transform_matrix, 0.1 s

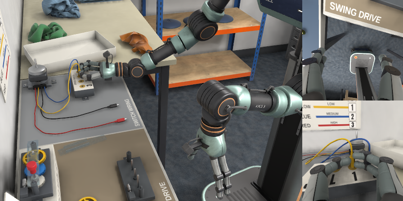R 636 -508 58, 95 -32 1, -32 -95 2, 3, tips 0 -12 130, 12 8 131, -12 10 131. L 505 189 68, 0 0 -100, 0 -100 0, 126, tips 0 75 145, 12 -74 147, -12 -74 147. Base. Camera 932 681 724, -39 -73 -56, -89 46 1
right matrix: -0.007 -0.323 0.946 0.636 0.021 -0.946 -0.323 -0.508 1.000 0.018 0.013 0.058; gripper: 0.003; thumb: 0.000 -0.012 0.130; index: 0.012 0.008 0.131; middle: -0.012 0.010 0.131
left matrix: 1.000 0.000 -0.001 0.505 0.000 -1.000 0.000 0.189 -0.001 0.000 -1.000 0.068; gripper: 0.126; thumb: 0.000 0.075 0.145; index: 0.012 -0.074 0.147; middle: -0.012 -0.074 0.147
base: 0.000 0.000 0.000

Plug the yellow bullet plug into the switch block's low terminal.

right matrix: 0.004 -0.323 0.946 0.634 0.017 -0.946 -0.323 -0.508 1.000 0.017 0.002 0.045; gripper: 0.000; thumb: 0.000 0.003 0.120; index: 0.012 -0.003 0.124; middle: -0.012 -0.004 0.122
left matrix: 1.000 0.000 -0.002 0.506 0.000 -1.000 0.000 0.189 -0.002 0.000 -1.000 0.067
